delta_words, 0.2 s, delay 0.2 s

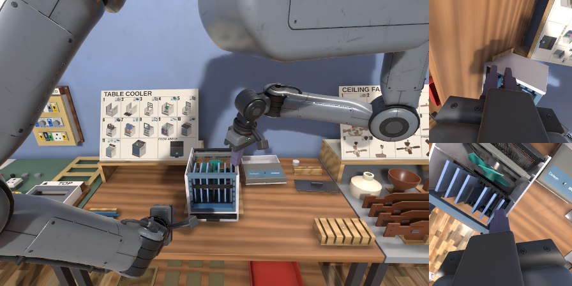R 56 403 681, -18 97 19, 73 0 68, 0. L -149 513 554, 4 50 87, 2 -87 50, 15. Base. Camera 608, -1 44 90, 100 3 0

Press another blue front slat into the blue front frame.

R right 1 down 7 tipaway 0 L left 85 up 12 away 15 tipnear 17 tipleft 1 B500500500
